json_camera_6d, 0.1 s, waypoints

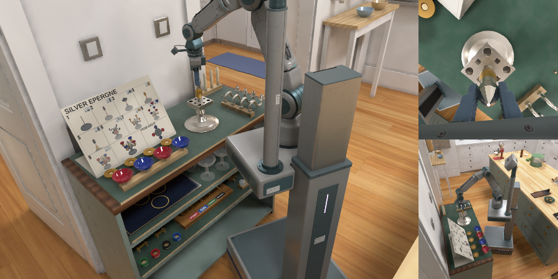R -54 -265 1482, 6 82 56, -5 -56 83, 29. Base. Camera 839, -7 -83 -55
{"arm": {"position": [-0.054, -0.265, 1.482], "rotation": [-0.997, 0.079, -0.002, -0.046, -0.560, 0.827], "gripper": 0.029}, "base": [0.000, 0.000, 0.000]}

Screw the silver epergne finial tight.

{"arm": {"position": [-0.054, -0.265, 1.483], "rotation": [-0.864, -0.232, 0.446, 0.498, -0.517, 0.696], "gripper": 0.000}, "base": [-0.001, 0.000, 0.000]}
